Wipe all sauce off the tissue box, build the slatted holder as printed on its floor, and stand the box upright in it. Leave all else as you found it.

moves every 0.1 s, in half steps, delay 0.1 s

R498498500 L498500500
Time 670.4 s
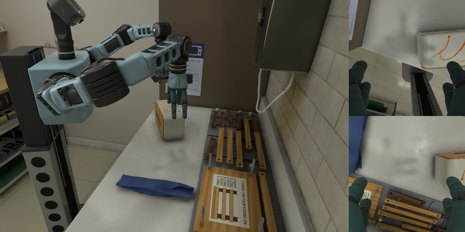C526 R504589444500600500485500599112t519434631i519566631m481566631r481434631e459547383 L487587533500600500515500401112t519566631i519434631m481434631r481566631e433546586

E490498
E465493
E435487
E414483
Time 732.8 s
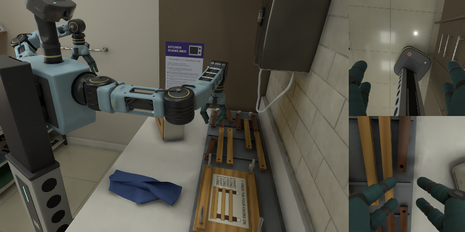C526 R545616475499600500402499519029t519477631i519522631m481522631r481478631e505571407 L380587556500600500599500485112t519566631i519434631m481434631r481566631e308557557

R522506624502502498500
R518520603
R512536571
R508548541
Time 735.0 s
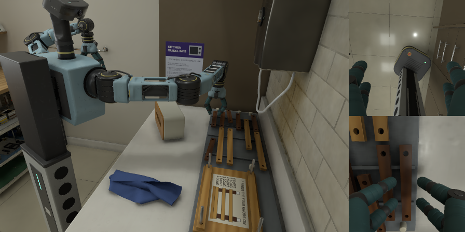C526 R554624511500600501402500522029t519477631i519522631m481522631r481478631e513573446 L385587571500600500599500483112t519566631i519434631m481434631r481566631e313558574

hold
hold
hold
hold
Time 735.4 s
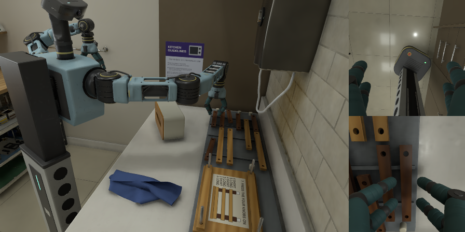C526 R554625513500600500402500521029t519477631i519522631m481522631r481478631e513573447 L386588572500600499599500483112t519566631i519434631m481434631r481566631e313558574

hold
hold
hold
R501518506
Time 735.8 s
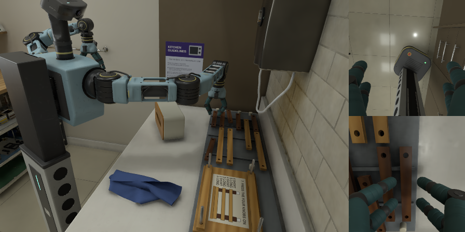C526 R554624512500600500402500521029t519477631i519522631m481522631r481478631e513573447 L385587571500600500599500483112t519566631i519434631m481434631r481566631e313558574

R502534508498500500500
R500542508
R499540506
R497534505
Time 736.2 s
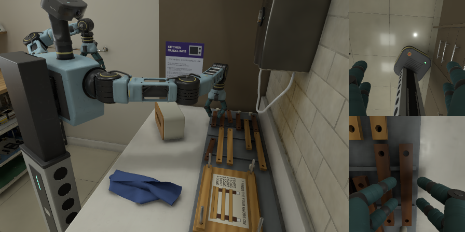C526 R554629513499600500402500521029t519477631i519522631m481522631r481478631e513574449 L385587572500600500599500483112t519566631i519434631m481434631r481566631e313558574

R494528501
R490522502
R488516501
R490510500
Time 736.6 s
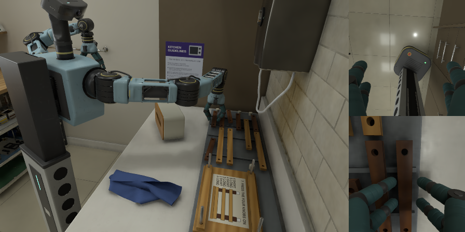C526 R554634514499600499402500521029t519477631i519522631m481522631r481478631e512576449 L386587572500600500599500483112t519566631i519434631m481434631r481566631e313558574

hold
hold
R498500498t500505500i500496500m500494500r500505500
hold
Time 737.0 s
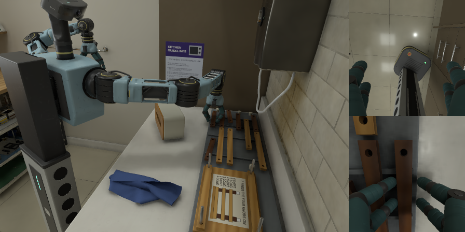C526 R553635514500600499402500521029t519477631i519522631m481522631r481478631e512576449 L386587572500600500599500483112t519566631i519434631m481434631r481566631e313558574

Rt500505500i500496500m500494500
Rt500503500i500496500r500504500
Rt500508497i500488496m500486495r500513496
Rt500516493i500475489m500474487r500526488
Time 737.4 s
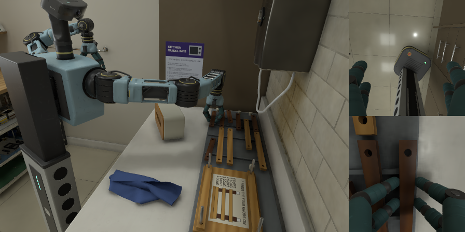C526 R553635514500600499402500521019t519483631i519518631m481517632r481482631e512577449 L385587572500600500599500483112t519566631i519434631m481434631r481566631e313558574

Rt500519491i500471485m500469483r500530484
Rt500516492i500474487m500473485r500527486
Rt500515493i500476488m500474486r500525487
Rm500474487
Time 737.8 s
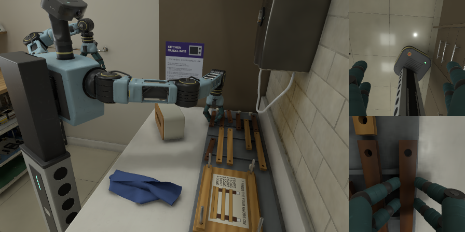C526 R553635514500600499402500521016t519485630i519517630m481516631r481484631e512577449 L386587572500600500599500483112t519566631i519434631m481434631r481566631e313558574

Rt500516493i500475487m500473485r500526486
Ri500473487m500472485r500527486
hold
R498484498t500517492i500473486m500471484r500528485
R498460498
R497430495
R498404490
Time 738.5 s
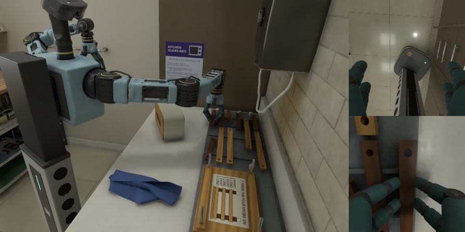C526 R553633514500600499402500521016t519485630i519517630m481516631r481484630e513576449 L386587572500600500599500483112t519566631i519434631m481434631r481566631e313558574

R497398476500504500500
R495412456500512500500
R494436440500522500500
R495460427500534500500
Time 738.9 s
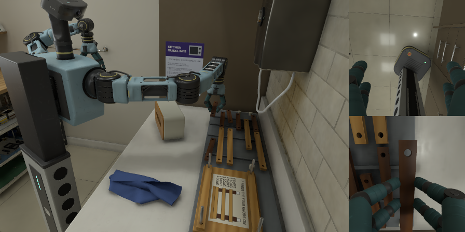C526 R552619511500600500403500523016t519485630i519517630m481516631r481484630e513571446 L385587572500600500599500483112t519566631i519434631m481434631r481566631e313558574

R495478417500544500500
R494490403500548500500
R494496393500550500500
R494498385500552500500
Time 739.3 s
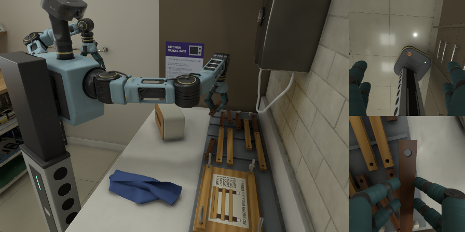C526 R552614499500600500410500543016t519485630i519517630m481516631r481484630e512570434 L386587572500600499599500483112t519566631i519434631m481434631r481566631e313558574

R494500383500552502500
R494500383500552502500
R492500383498552502500
R492498383498552500500
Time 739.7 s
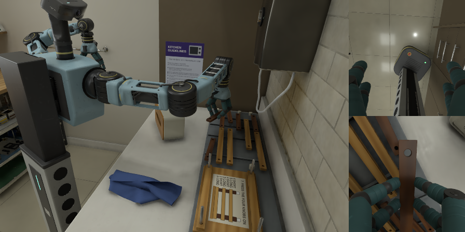C526 R551614480500600501426500567016t519485630i519517630m481516631r481484630e507571418 L386587572500600499599500483112t519566631i519434631m481434631r481566631e313558574

R492498383498552500500
R492498383500552500500
R494498383500550500500
R494498383500550500500e450504437
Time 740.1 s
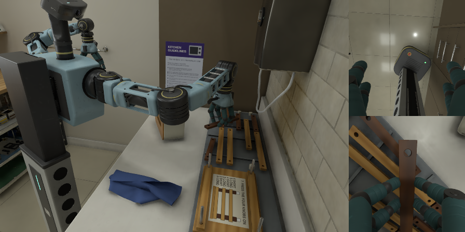C526 R550614461500600500449500586016t519485630i519517630m481516631r481484630e500571405 L386587572500600499599500483112t519566631i519434631m481434631r481566631e313558574

R492498383500552500500e449506443
R492498383500552500500e446508446
R492500383500552500500t500516493i500472485e449506451
R492500383500552500500e448506458
